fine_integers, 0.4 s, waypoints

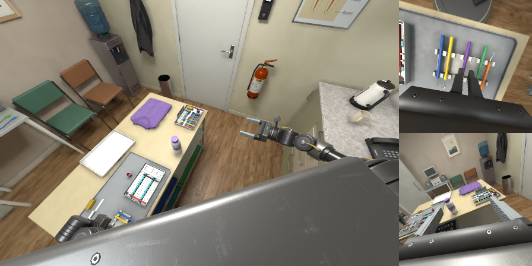R 479 -378 298, 69 71 -16, 70 -70 -15, 110. L 206 417 61, -9 -11 -99, -77 63 0, 12. Base. Camera 119 -19 881, 54 -15 -83, -26 -96 0
47855,-37771,29777,-19129,-6499,-15363,11000,20591,41717,6114,12881,-27235,951,1179,0,0,0

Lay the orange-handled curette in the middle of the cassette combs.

47849,-37765,29780,-19129,-6501,-15365,11000,16546,46711,4466,12710,-27000,1107,1179,-3,0,1
